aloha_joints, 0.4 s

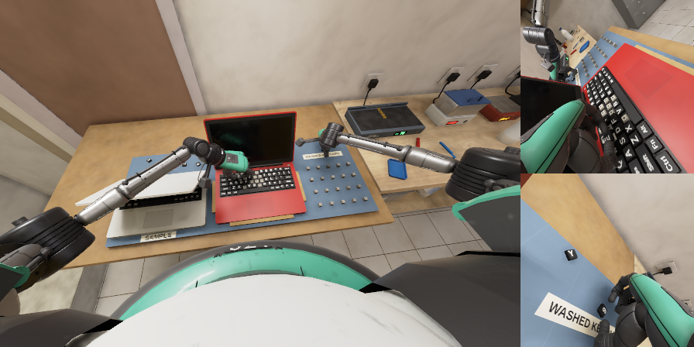R joints 48 48 -78 80 19 -57 60, 533 -340 873, -5 -32 -94, 99 -17 1, 17, tips 17 24 106, 17 69 108, 6 43 74, -10 40 66, -21 39 59. L joints 36 31 -60 88 70 -55 -55, 424 30 890, 12 1 -99, -1 100 1, 5, tips 18 -32 107, 18 -60 108, 7 -44 65, -10 -41 58, -22 -41 52. Torso joints 420. Base. Head -7 58. Camera 71 -8 1465, 53 -6 -85, -11 -99 0
[0.622, 0.548, -1.044, 1.537, 1.224, -0.958, -0.954, 0.05, 0.018, -0.032, 0.107, 0.018, -0.060, 0.108, 0.007, -0.044, 0.065, -0.010, -0.041, 0.058, -0.022, -0.041, 0.052, 0.845, 0.833, -1.360, 1.390, 0.334, -1.003, 1.050, 0.18, 0.017, 0.024, 0.106, 0.017, 0.069, 0.108, 0.006, 0.043, 0.074, -0.010, 0.040, 0.066, -0.021, 0.039, 0.059, 0.420, 0.000, 0.000, 0.000, -0.114, 1.004]

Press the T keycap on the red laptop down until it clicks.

[0.619, 0.537, -1.048, 1.518, 1.223, -0.949, -0.966, 0.00, 0.017, -0.035, 0.105, 0.018, -0.055, 0.106, 0.007, -0.044, 0.065, -0.010, -0.042, 0.057, -0.021, -0.041, 0.052, 0.860, 0.819, -1.397, 1.358, 0.333, -0.978, 1.070, 0.18, 0.016, 0.023, 0.106, 0.017, 0.067, 0.107, 0.006, 0.043, 0.074, -0.010, 0.040, 0.066, -0.021, 0.039, 0.059, 0.419, 0.000, 0.000, 0.000, -0.113, 1.003]
